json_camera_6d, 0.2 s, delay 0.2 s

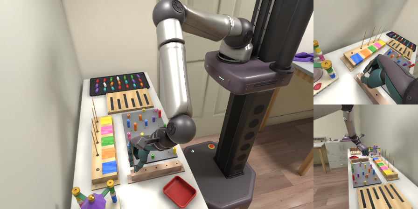R -72 199 663, -25 89 37, -64 -44 63, 2, tips 15 34 124, 16 60 125, 7 44 74, -10 40 66, -21 39 59. Base. Camera 611, -1 -81 -59
{"arm": {"position": [-0.072, 0.199, 0.663], "rotation": [-0.724, 0.084, -0.684, -0.642, -0.443, 0.626], "gripper": 0.002, "thumb": [0.015, 0.034, 0.124], "index": [0.016, 0.060, 0.125], "middle": [0.007, 0.044, 0.074], "ring": [-0.010, 0.040, 0.066], "little": [-0.021, 0.039, 0.059]}, "base": [0.000, 0.000, 0.000]}

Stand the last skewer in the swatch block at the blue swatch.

{"arm": {"position": [-0.072, 0.202, 0.663], "rotation": [-0.724, 0.084, -0.685, -0.642, -0.443, 0.625], "gripper": 0.002, "thumb": [0.015, 0.034, 0.125], "index": [0.015, 0.060, 0.125], "middle": [0.007, 0.044, 0.074], "ring": [-0.010, 0.041, 0.065], "little": [-0.022, 0.039, 0.059]}, "base": [0.000, 0.000, 0.000]}
